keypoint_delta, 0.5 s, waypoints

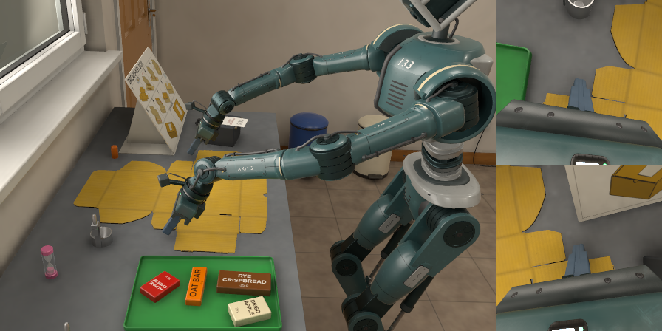R -162 734 1492, -50 86 3, 2 -3 100, 0. L -175 735 1035, -51 86 2, 3 -1 100, 0. Base. Camera 761, 2 46 89, 100 -4 0

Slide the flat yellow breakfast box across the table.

R500508500500500501500500501 L500509500501499500501499500 B500500500
